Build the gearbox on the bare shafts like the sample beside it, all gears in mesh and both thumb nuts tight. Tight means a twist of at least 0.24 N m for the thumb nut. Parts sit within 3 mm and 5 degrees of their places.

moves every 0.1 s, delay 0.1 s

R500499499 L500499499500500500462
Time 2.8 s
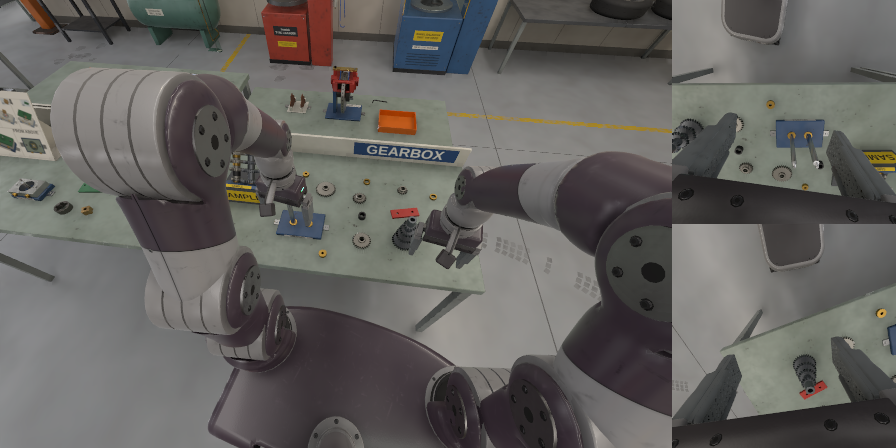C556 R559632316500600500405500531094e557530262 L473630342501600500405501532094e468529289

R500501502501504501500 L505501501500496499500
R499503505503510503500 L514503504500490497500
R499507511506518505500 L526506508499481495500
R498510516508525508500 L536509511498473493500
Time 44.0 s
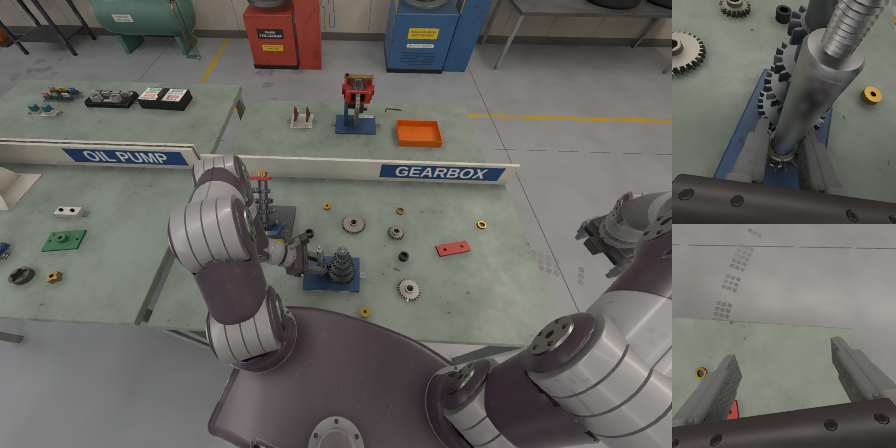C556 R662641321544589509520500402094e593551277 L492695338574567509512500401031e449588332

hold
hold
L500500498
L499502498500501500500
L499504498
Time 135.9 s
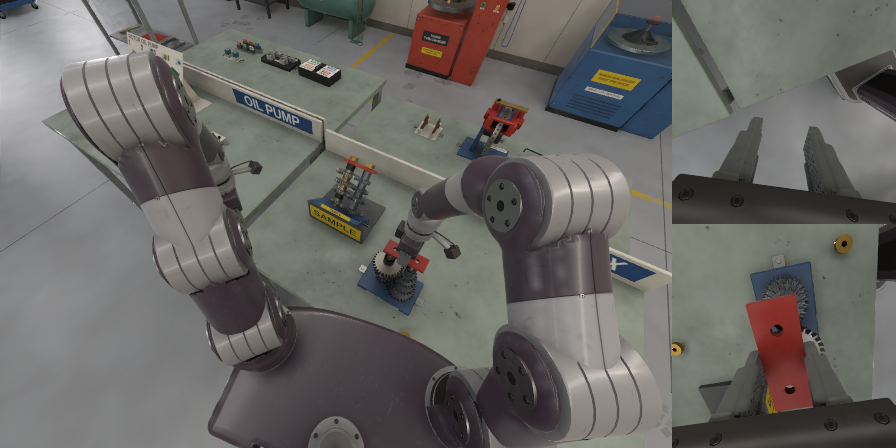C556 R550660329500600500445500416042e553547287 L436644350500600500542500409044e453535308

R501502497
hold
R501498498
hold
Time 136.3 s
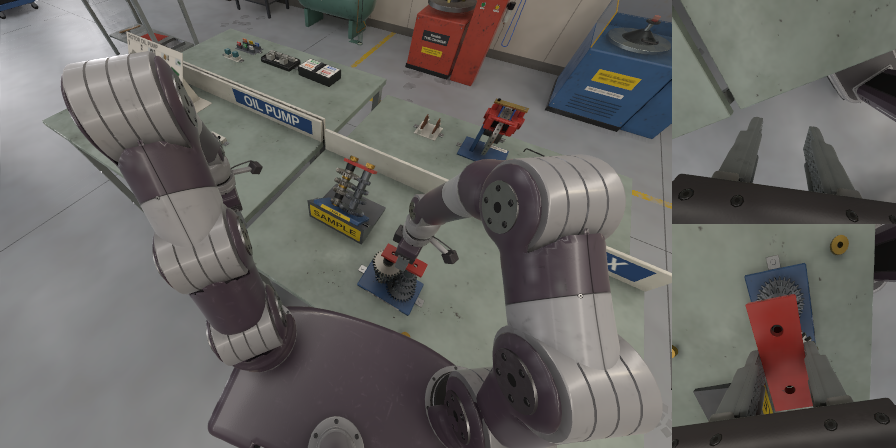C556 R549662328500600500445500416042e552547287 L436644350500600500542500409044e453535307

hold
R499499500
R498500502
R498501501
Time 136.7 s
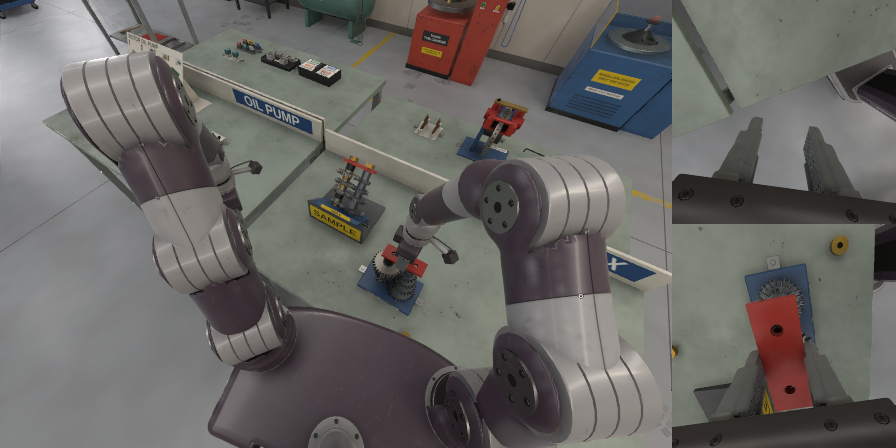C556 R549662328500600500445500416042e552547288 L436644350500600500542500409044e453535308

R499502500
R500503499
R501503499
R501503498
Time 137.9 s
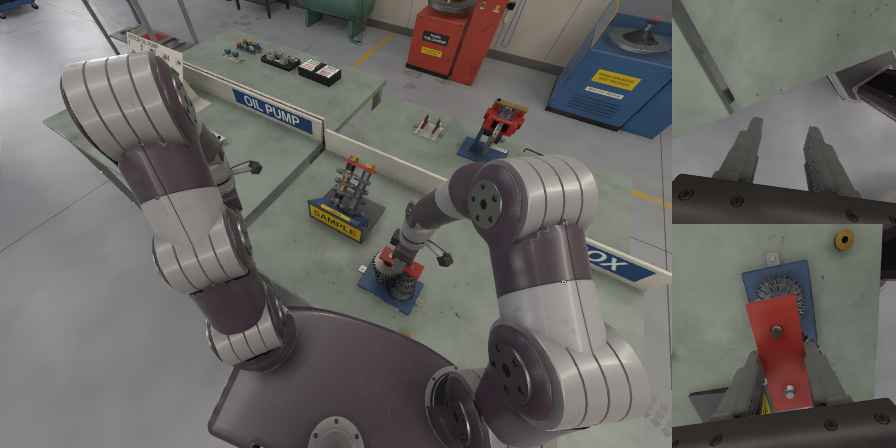C556 R549667328500600500445500416042e552550291 L436644350500600500542500409044e453535308

hold
hold
hold
R501497498
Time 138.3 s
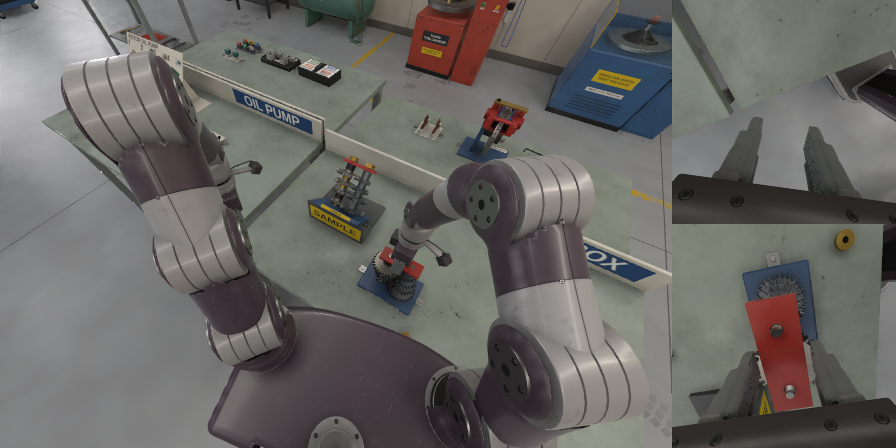C556 R548667329501600500445500416054e552551291 L436644350500600500542500409044e453535308

R501487498
R504476497501501501500
R519469490500510500500
R535467483500519500500
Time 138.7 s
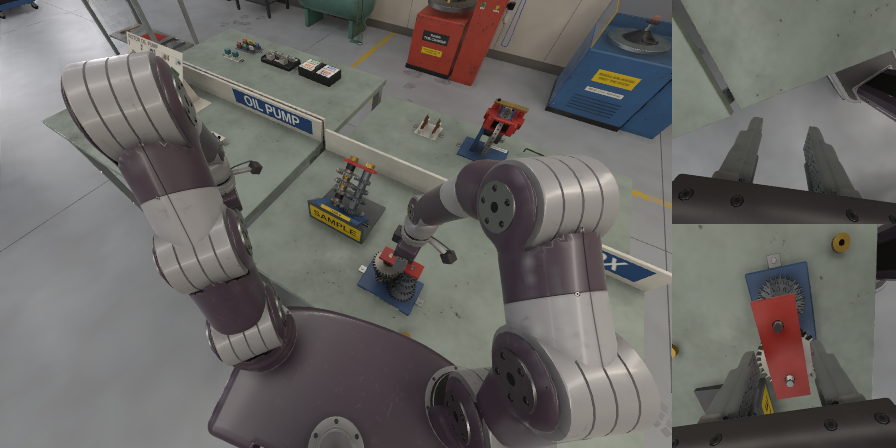C556 R550661328500600501444501417054e552548288 L436644350500600500542500409044e454535307

R547473476500523500500
R552481473500524500500
R554487471499525500500
R555490471499525499500
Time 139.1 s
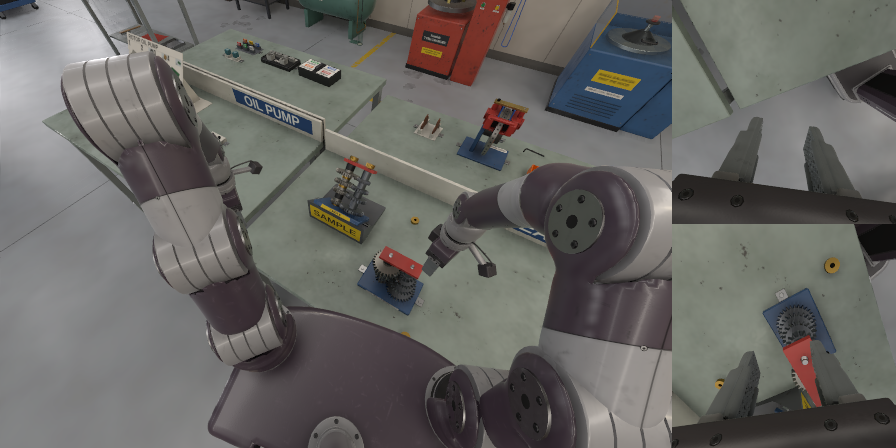C556 R569651319500600501420500440054e560540276 L436644350500600500542500409044e453535308

R555492470499524499500
R555493470500524499500
R555493469499524499500
R555493469499525499500
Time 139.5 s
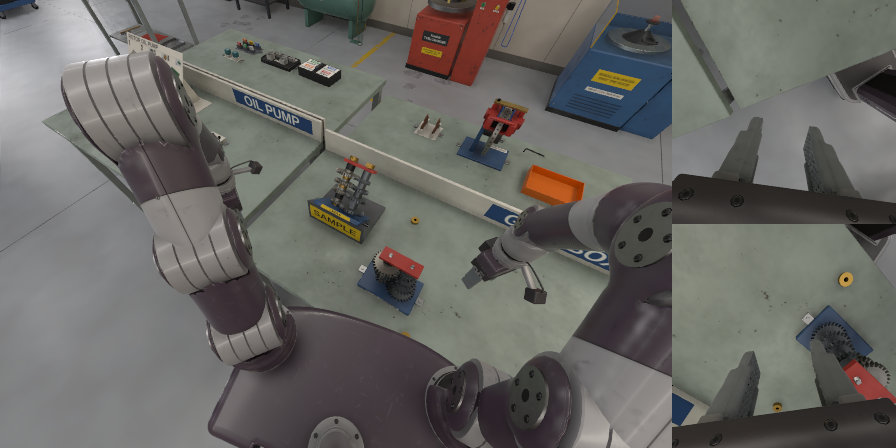C556 R591648307499600501404500470054e568537268 L436644350500600500542500409044e453535308

R555493470499525499500
R554492471499523499500
R550492473499518498500
R544493476499512498500
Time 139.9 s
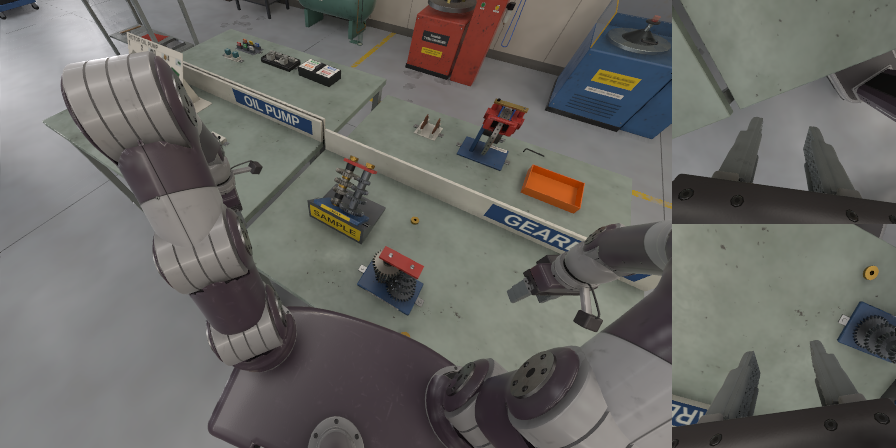C556 R613644295499600501400499503054e576537263 L436644350500600500542500409044e453535308

R534495481
R524496486
R512498492
R504499497
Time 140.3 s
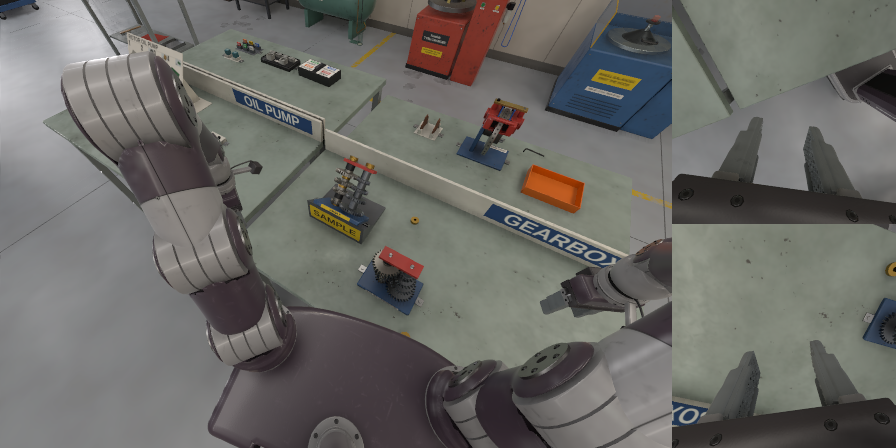C556 R625643288500600500401500510054e582537261 L436644350500600500542500409044e453535308

hold
hold
hold
hold
B500501495
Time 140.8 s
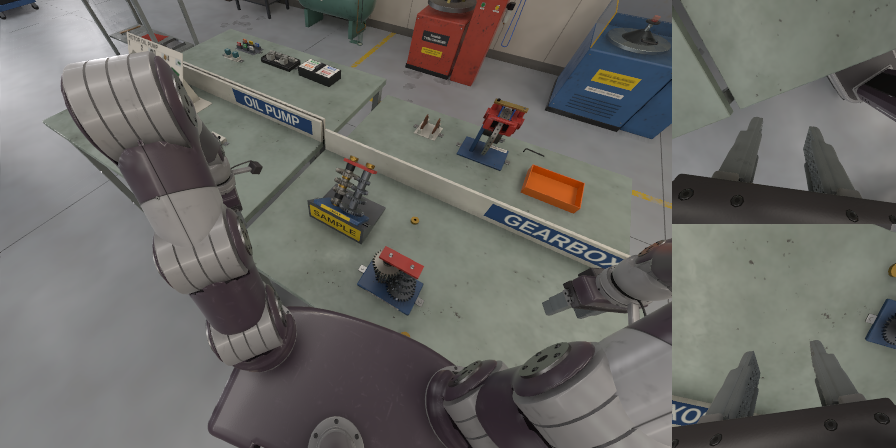C556 R626643288501600500401501510054e582538261 L436644350500600500542500409044e453535308

B499503487
B498506476
B498508467
B497510458
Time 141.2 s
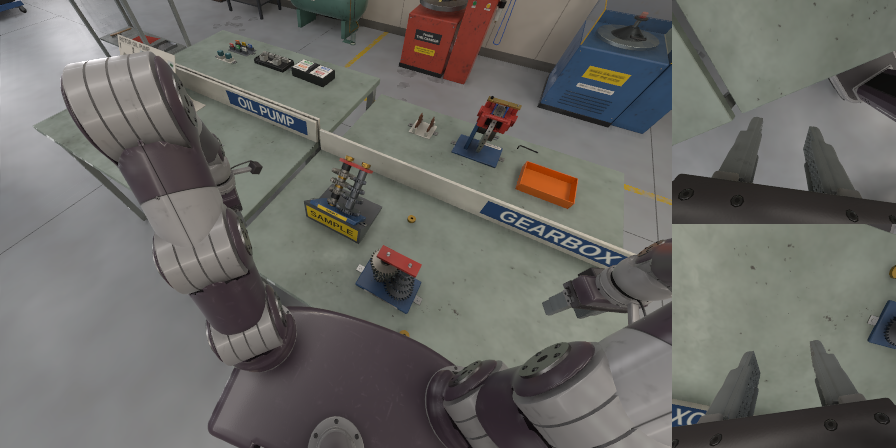C556 R626643288501600500401501510054e582538261 L436644350500600500542500409044e453535308

B497512449
B496514441
B496516434
B496518428
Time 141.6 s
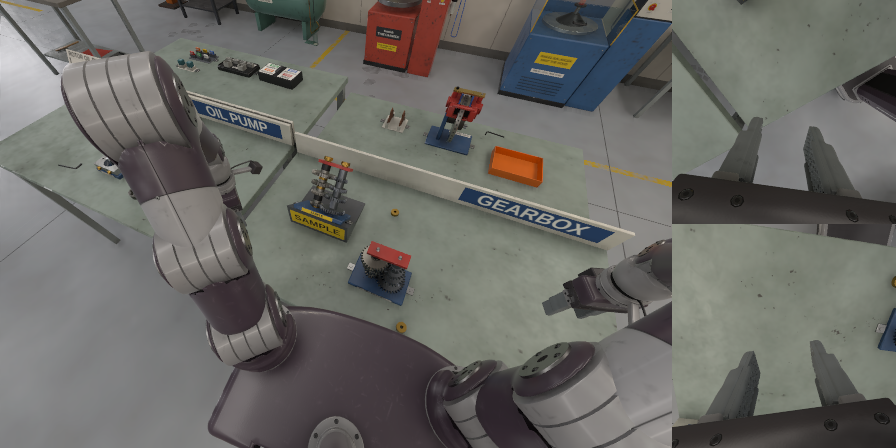C556 R626643288501600500401501510054e582538261 L436644350500600500542500409044e453535308

B496519423
B495519419
B495520417
B495521415
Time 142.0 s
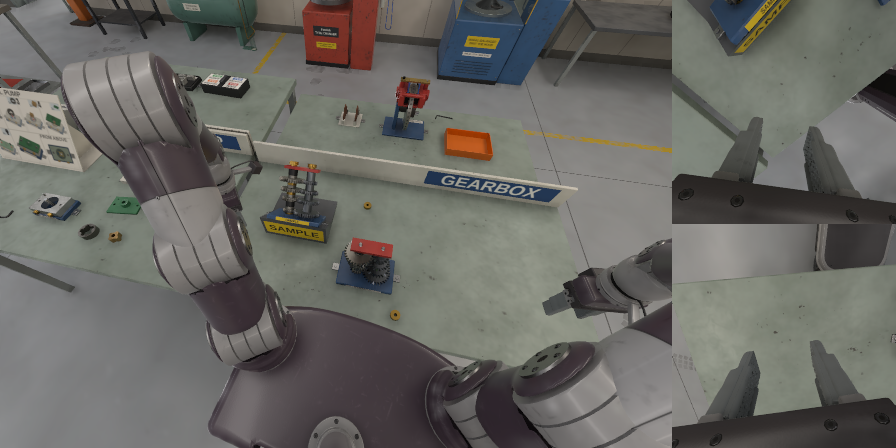C556 R626643288501600500401501510054e582538261 L436644350500600500542500409044e453535308

B496521415
B496520416
B495519419
B495518422
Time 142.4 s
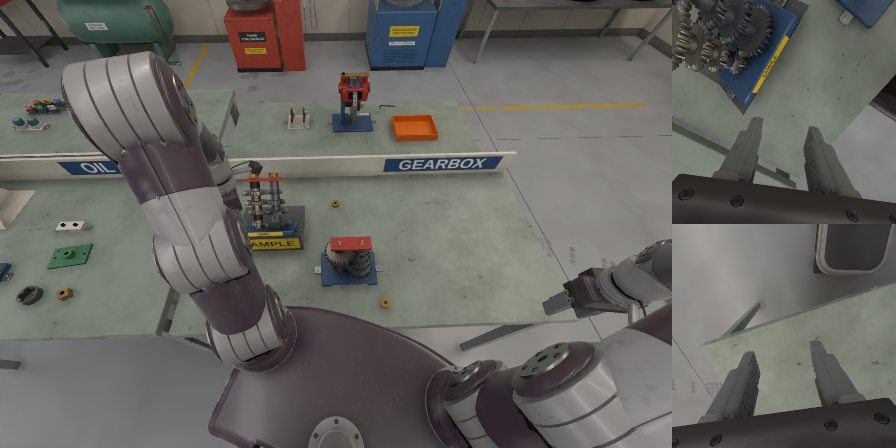C556 R626642288501600500401501510054e582538261 L436644350500600500542500409044e453535308

B496518427
B496517432
B496515439
B497513446
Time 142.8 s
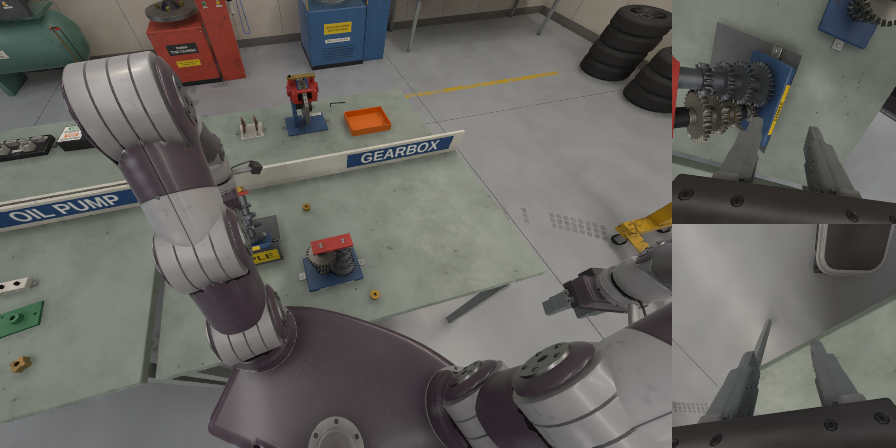C556 R626643288501600500401501510054e582538261 L436644350500600500542500409044e453535308

B497511455
B498508463
B498506473
B499504483
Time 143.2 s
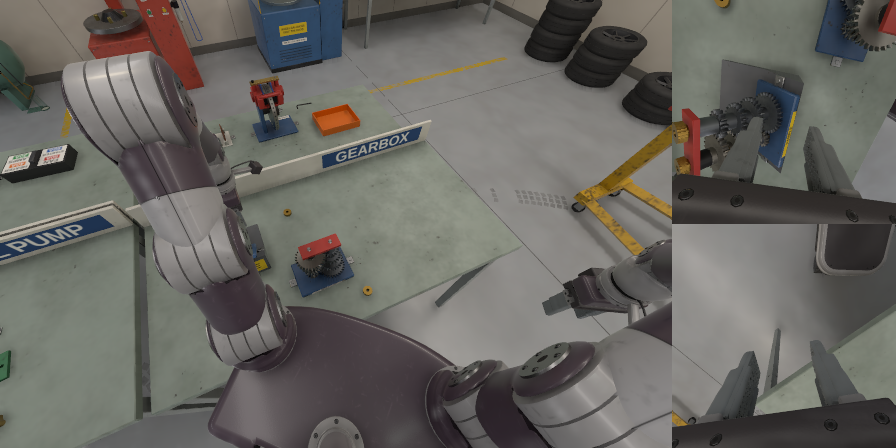C556 R626642288501600500401501510054e583538261 L436644350500600500542500409044e453535308

hold
hold
hold
hold
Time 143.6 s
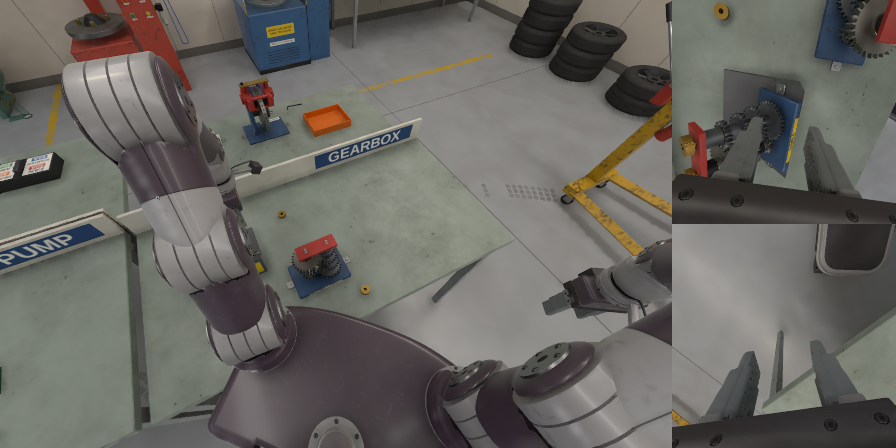C556 R626643288501600500401501510054e582538261 L436644350500600500542500409044e453535308

hold
hold
L502508508500501500512
L504519519500502500500
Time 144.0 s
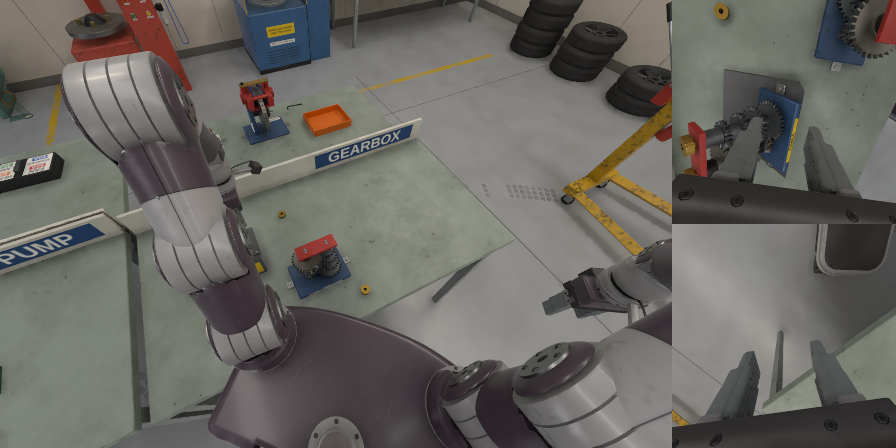C556 R626643288501600500401501510054e582538261 L436644350500600500542500409044e453535308

L507532532500504500500
L509541542501506500500
L511545547501507500500
L511545547501507500500
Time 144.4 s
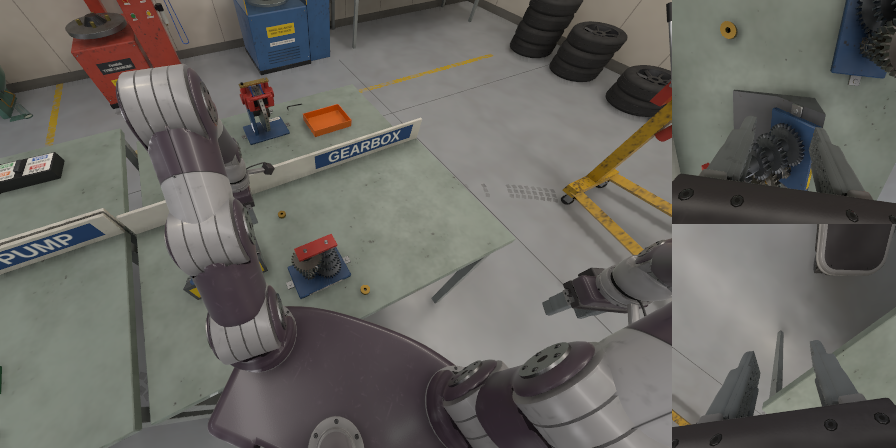C556 R626643288501600500401501510054e582538261 L439658365500600499535499407056e452544322

L512545546501507500500
L512545546502506499500
L512547545502506499500
L512548543502507500500
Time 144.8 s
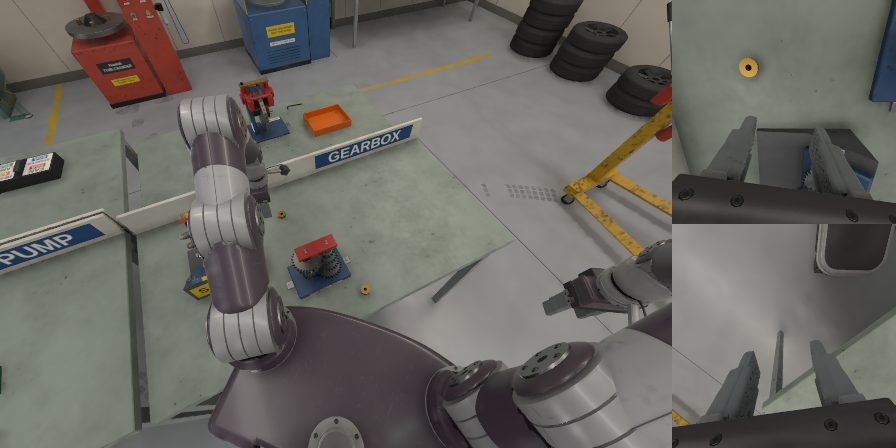C556 R626643288501600500401501510054e582538260 L444677384500600499527499404056e453564340

L511546537502506500500
L509542529502505500500
L505534517
L502525507
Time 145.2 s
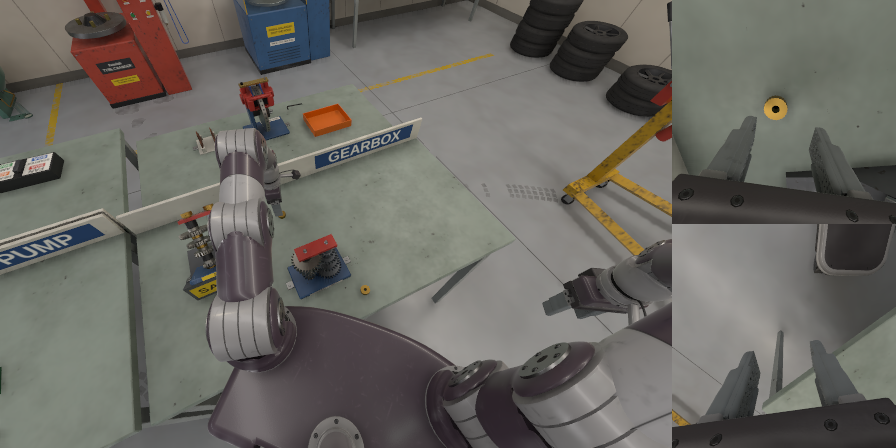C556 R626643288501600500401501510054e582537260 L448695398500600499519499402056e455587350

L500513502
L500504500
hold
hold
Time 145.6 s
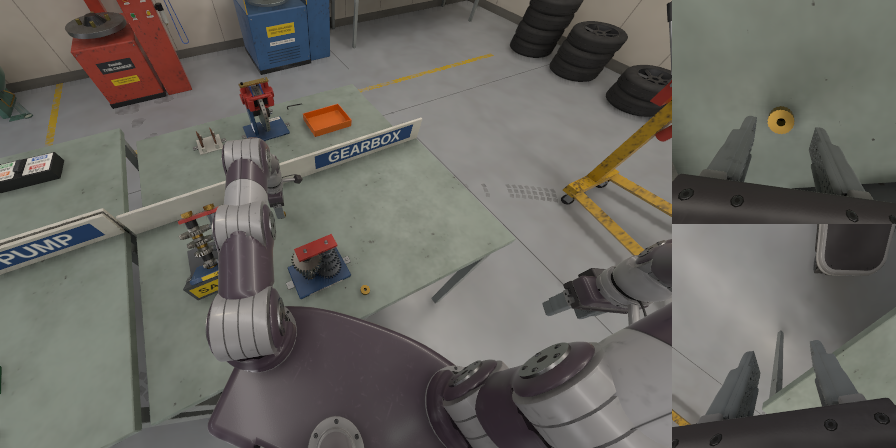C556 R626643288501600500401501510054e582537260 L448701399500600500519500402056e455594352

hold
hold
L501498499
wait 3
L499506500500500500488
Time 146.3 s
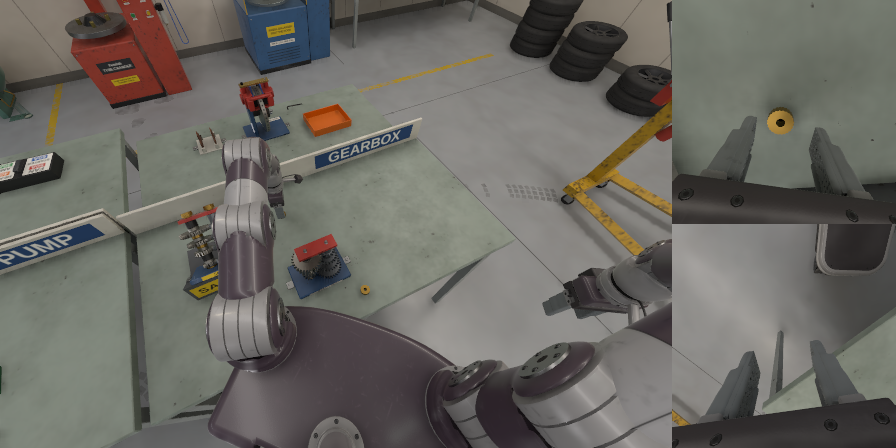C556 R626643288501600500401501510054e582538260 L449700399500600500519500402056e455593352

L498514501
L498520501
L499521501500501500500
L499516500
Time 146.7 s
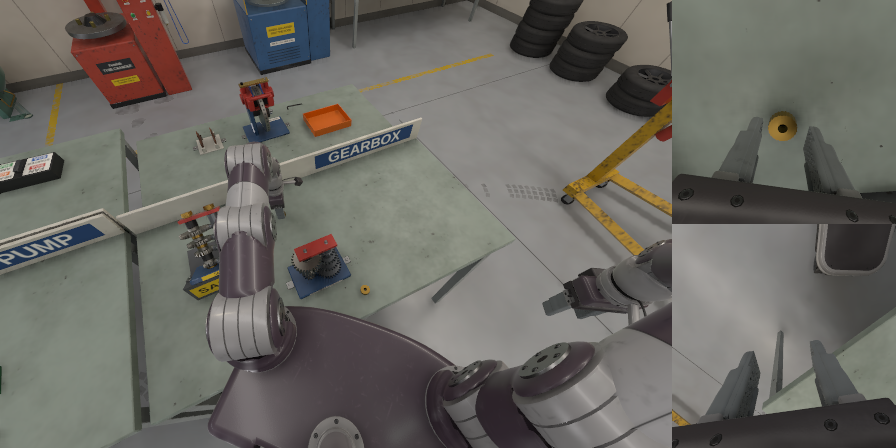C556 R626643288501600500401501510054e582538260 L448705400500600500519500402044e455599353

L500509499500500500500
L500503499
hold
hold
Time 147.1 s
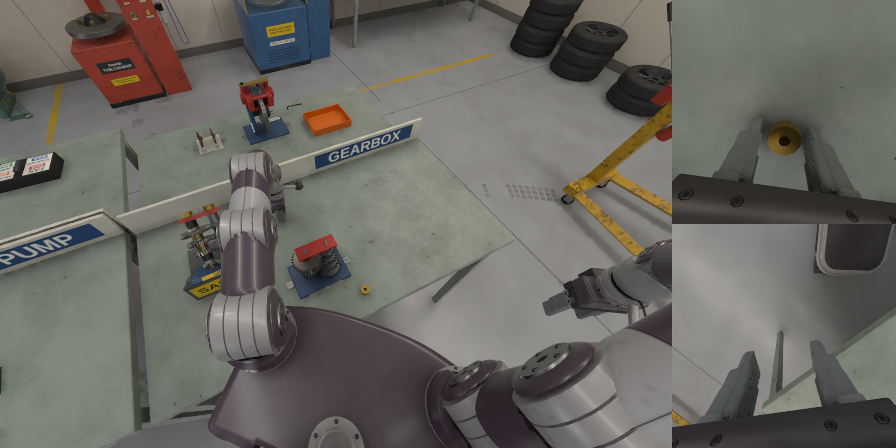C556 R626643288501600500401501510054e582537260 L448710400500600500518500402044e455604353

L500499499500500500460
L500499499500500500460
L500499499500500500460
hold
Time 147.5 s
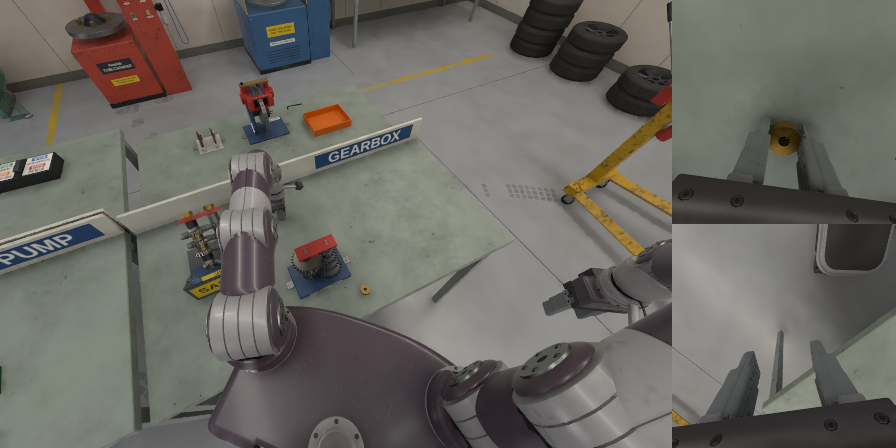C556 R626643288501600500401501510054e582538260 L448710401500600500518500402030e455604353

L500493499
L500482498
L502470492500496500500
L507460478500490500500
L512457467500485500500
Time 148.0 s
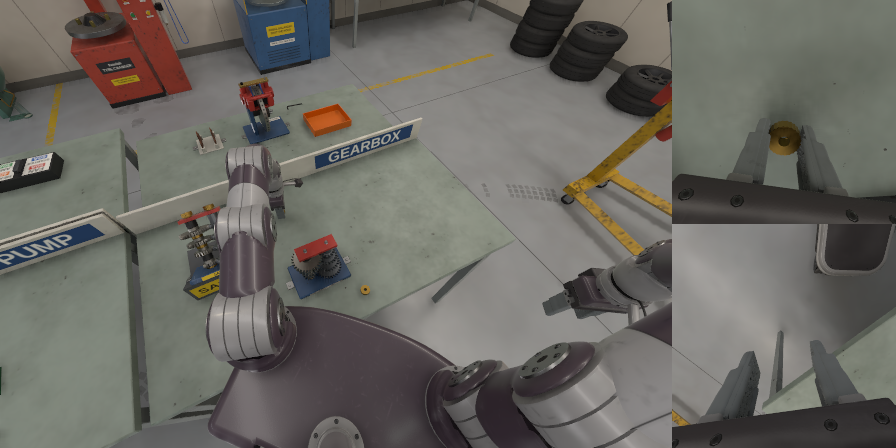C556 R626643288501600500401501510054e582537260 L448704399500600500520500402030e455597352

L515458459500482500500
L516461456499481500500
L516462455499481500500
L516462455499481500500
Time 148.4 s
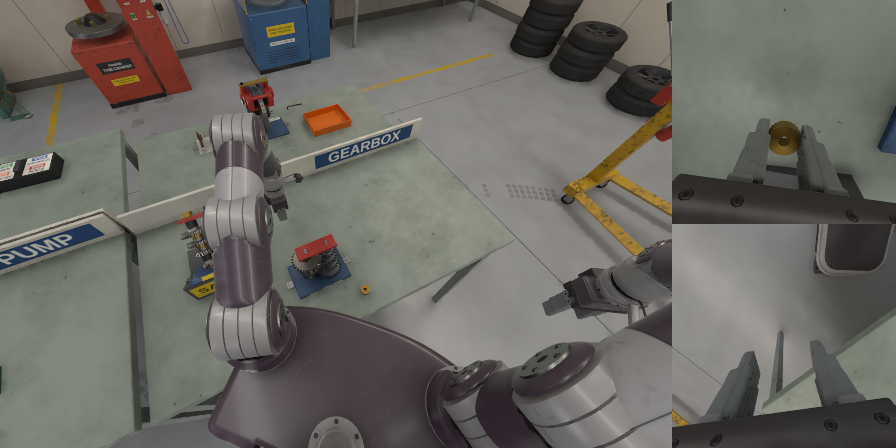C556 R626643288501600500401501510054e582538260 L454688384500600501543501410030e458573345

L516462455499481499500
L516461456499481499500
L516461456499481500500
L517462456499482500500
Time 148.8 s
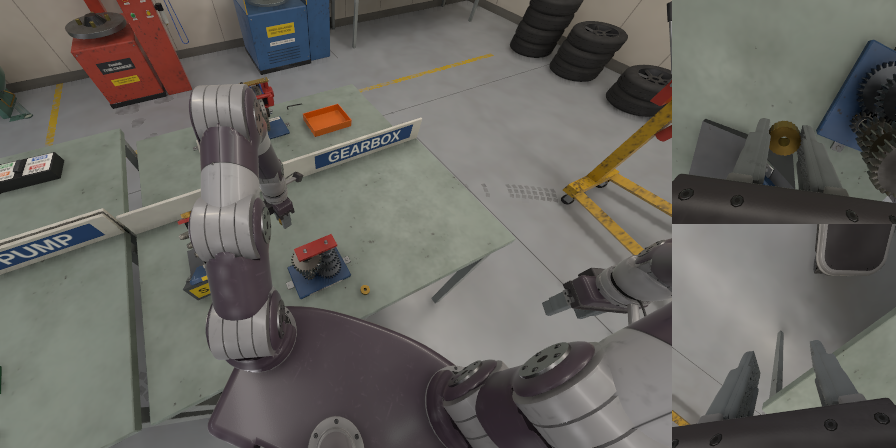C556 R626643288501600500401501510054e582538260 L460672366500600501565501424030e462554333

L519464455499482500500
L519471455499486500500
L518481456
L516491462499498499500
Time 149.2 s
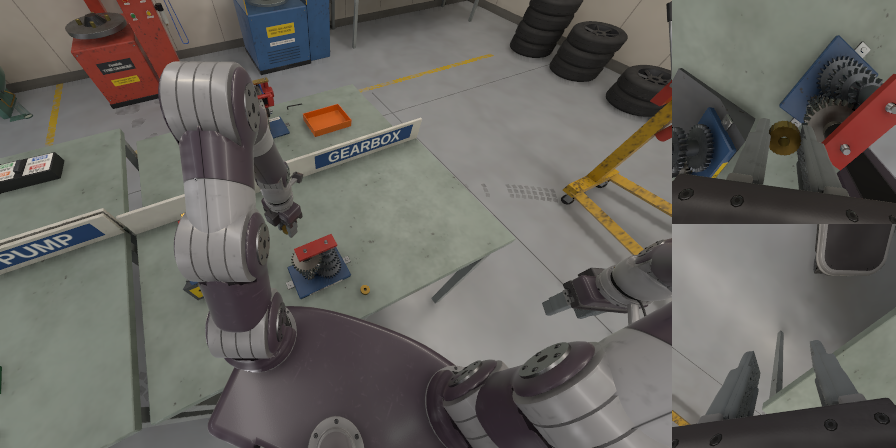C556 R626643288501600500401501510054e582538261 L468658348499600501581501442030e467540316

L512496471
L507499482
L503499492
hold
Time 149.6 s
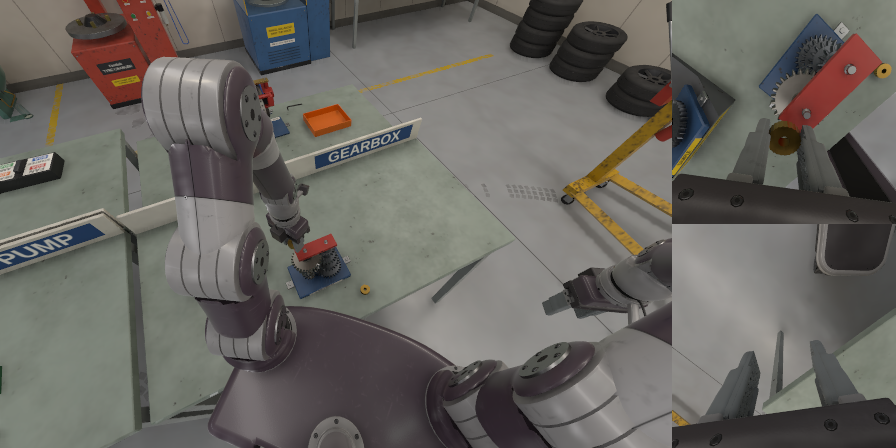C556 R626643288501600500401501510054e582538261 L473656336500600501582501443030e470535308

hold
L499500499
L502501499
L508502499
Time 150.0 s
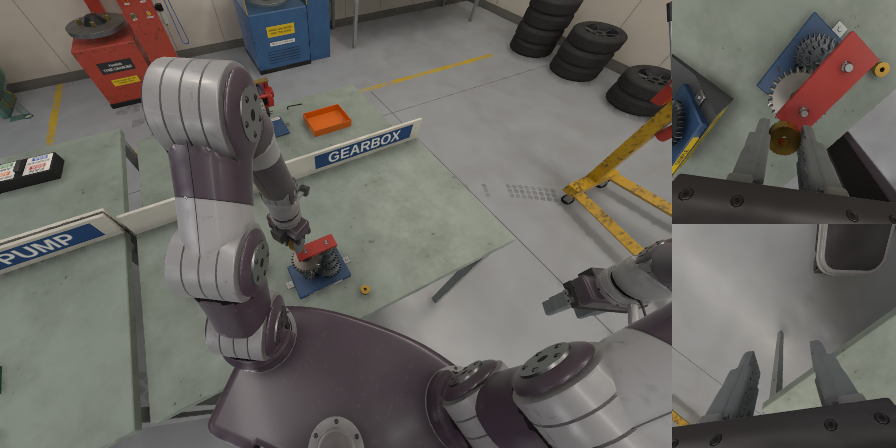C556 R626643288501600500401501510054e582538261 L473656336500600500582500443030e470535308

L513504501
L516507501
L513508501
L507506500
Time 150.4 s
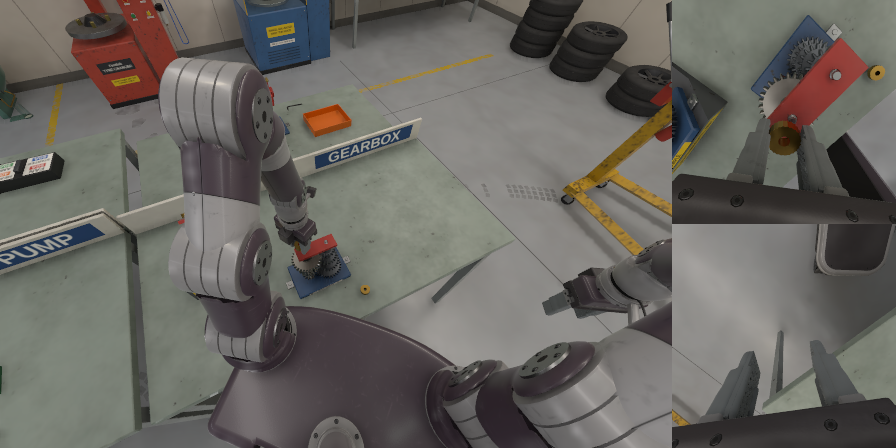C556 R626643288501600500401501510054e582538261 L478658336500600500582500443030e473537310

L501504499
L499501499
hold
hold
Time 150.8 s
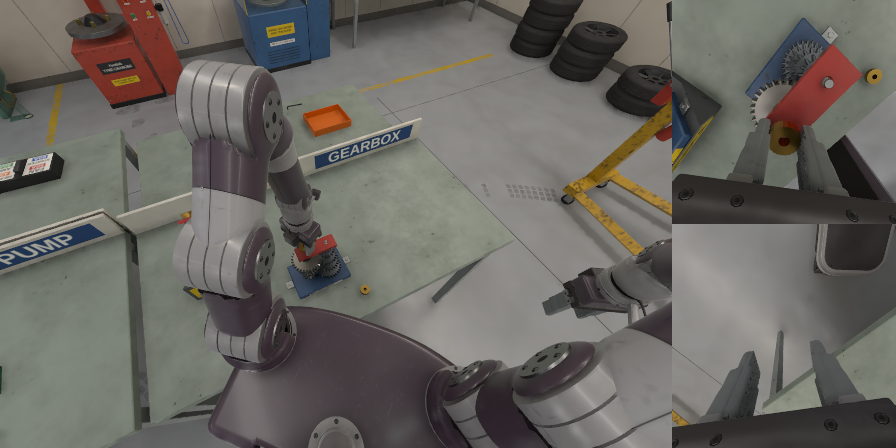C556 R626643288501600500401501510054e582538261 L480660336500600500582500443030e475538312

hold
L499500499
L499502499499500500500
L499504499
L499504499
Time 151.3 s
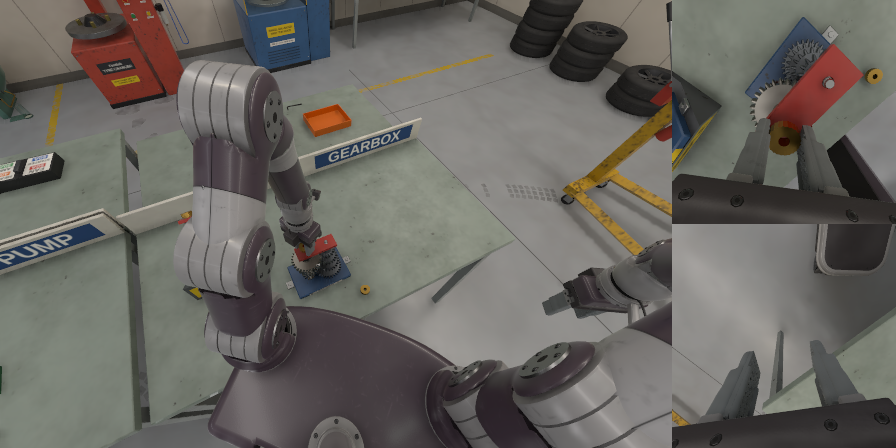C556 R626643288501600500401501510054e582538261 L480661336500600500582500443030e475539313

L499502499
hold
hold
hold
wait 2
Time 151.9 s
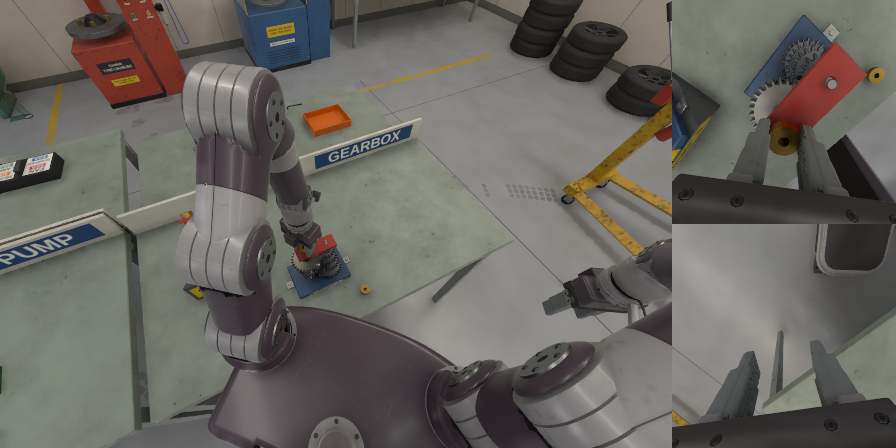C556 R626643288501600500401501510054e582538261 L479662336500600499582500443030e475540314

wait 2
L500499500501522499500
L500499500501544499500
L500499500501555499500
L500499500501556499500
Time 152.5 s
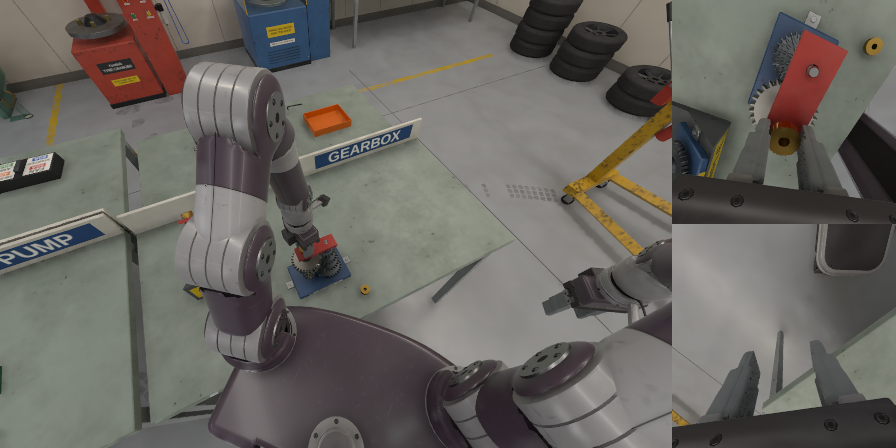C556 R626643288501600500401501510054e582538261 L480662336500600499554500416030e475540314

L500499500500556499500
L500499500500556499500
L500499500500556499500
L500499500500556499500
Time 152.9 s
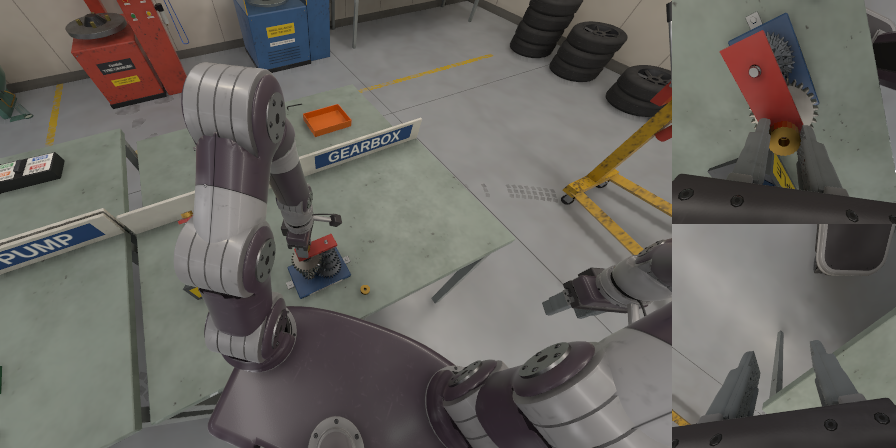C556 R626643288501600500401501510054e582538261 L480662336500600500476500403030e475540314

L500499500500556499500
L500499500500556499500
L500499500500556499500
L500499500500556500500
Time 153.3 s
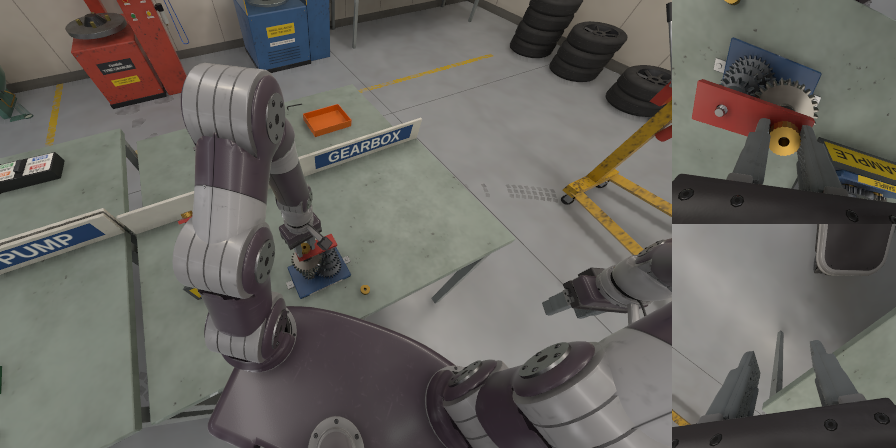C556 R626643288501600500401501510054e582538261 L480662336500600500414500450030e475540314

L500499500500556500500
L500499500500556499500
L500499500500556500500
L500499500499556500500
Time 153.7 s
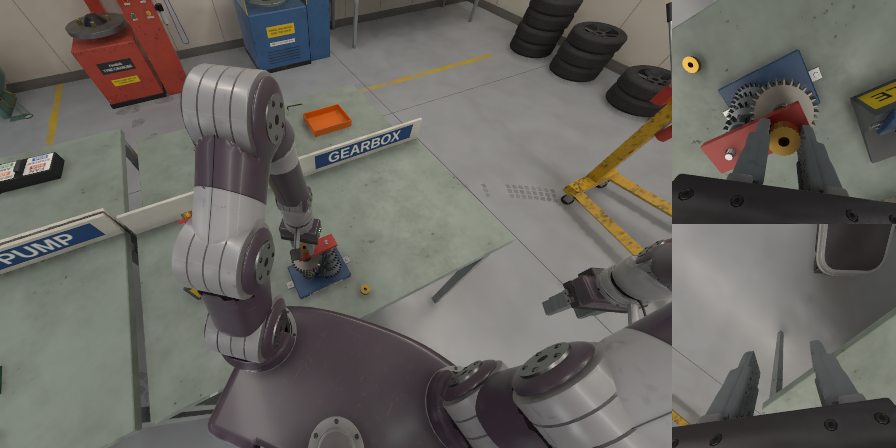C556 R626643288501600500401501510054e582538261 L480662336500600501404500528030e475540313

L500499500499556500500
L500499500500556500500
L500499500500556499500
L500499500500556499500
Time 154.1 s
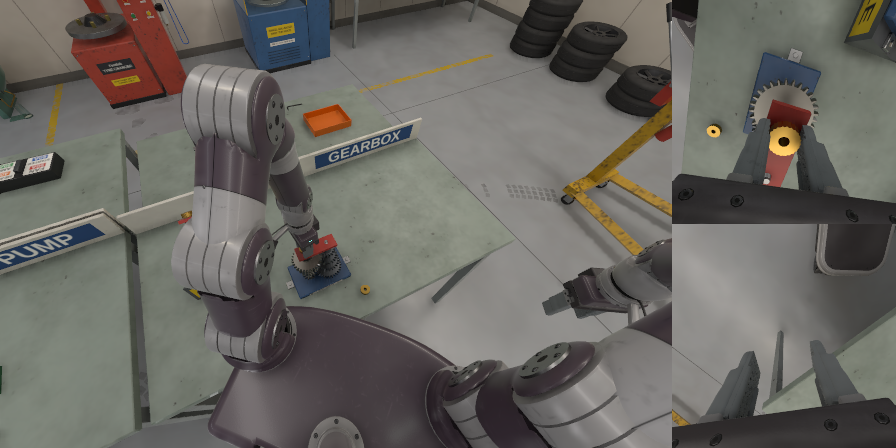C556 R626643288501600500401501510054e582538261 L480662336500600500453500588030e475540313

L500499500500556500500
L500499500500556500500
L500499500499556500500
L500499500499556500500
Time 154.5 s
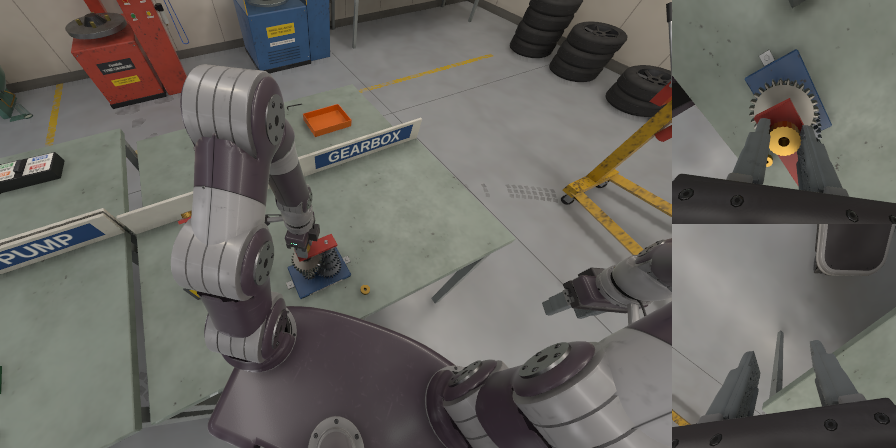C556 R626643288501600500401501510054e582538261 L480662336500600501531499595030e475540313

L500498500499556500500
L500498500499556500500
L500497500500556500500
L500497500500552500500
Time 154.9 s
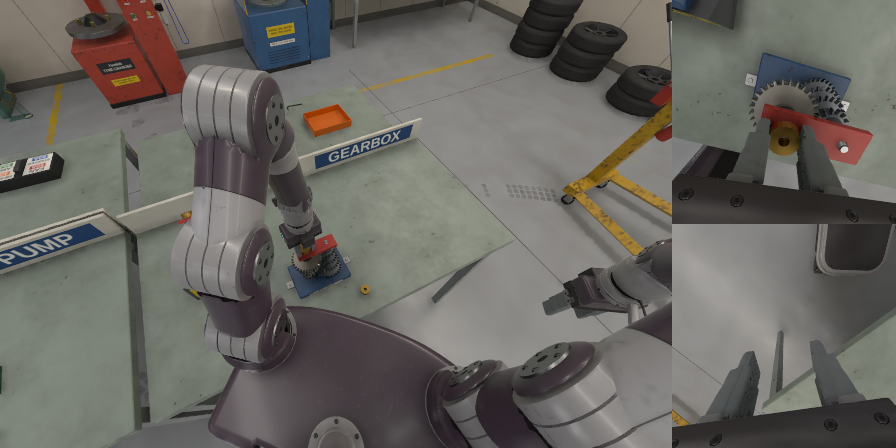C556 R626643288501600500401501510054e582538261 L480662336500600500590500543030e475540313

L500497500500534500500
hold
hold
hold
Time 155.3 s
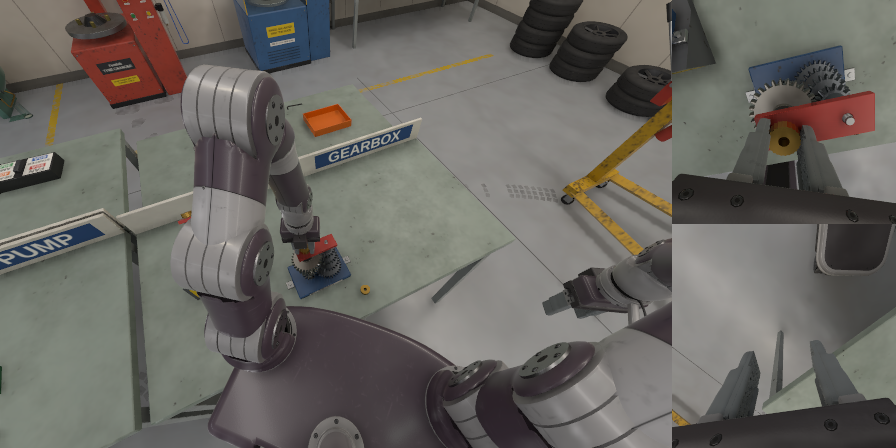C556 R626643288501600500401501510054e582538261 L480662336500600500600500504030e475540313

L500499499501500500500
hold
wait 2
L500498499499476500511
L500498500499453500500
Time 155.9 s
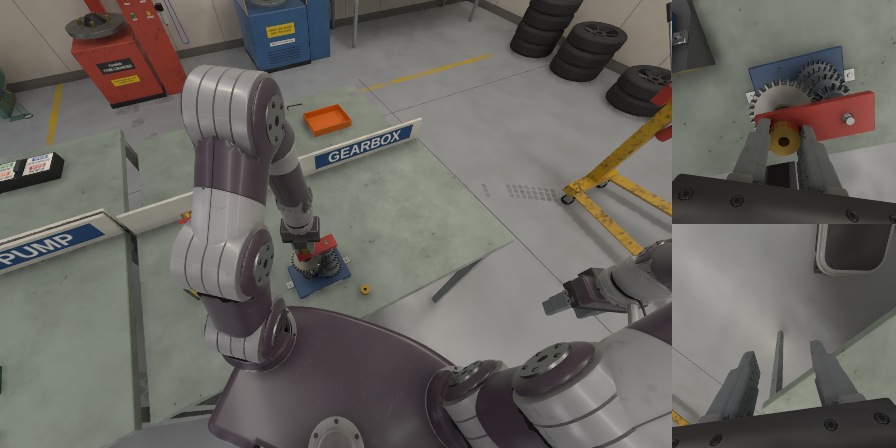C556 R626643288501600500401501510054e582538261 L480662336500600501600500504030e475540313

L500498500500443500500
L499500499500443500500
L499500498500442500500
L499500499500442501500
